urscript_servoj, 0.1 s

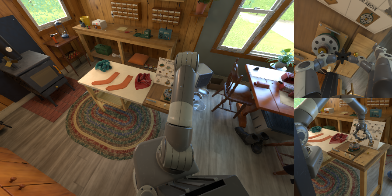R joints 24 54 -13 74 -3 62 47, 627 -357 130, 0 0 -100, -24 -97 0, 30, tips 0 -30 158, 30 97 176, 0 24 161, -30 98 175. Torso joints 864. Base. Camera 12 137 894, 59 -16 -79, -26 -97 0
servoj([0.4207, 0.9455, -0.2321, 1.2990, -0.0573, 1.0767, 0.8272])
rq_move(204)
set_thumb([0.000, -0.030, 0.158])
set_index([0.030, 0.097, 0.176])
set_middle([0.000, 0.024, 0.161])
set_ring([-0.030, 0.098, 0.175])
set_torso([0.864])
set_base([0.000, 0.000, 0.0000])

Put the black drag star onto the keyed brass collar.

servoj([0.4200, 0.9114, -0.1863, 1.3256, -0.1036, 1.0848, 0.7193])
rq_move(228)
set_thumb([0.000, -0.024, 0.156])
set_index([0.030, 0.096, 0.176])
set_middle([0.000, 0.016, 0.156])
set_base([0.000, 0.000, 0.0002])
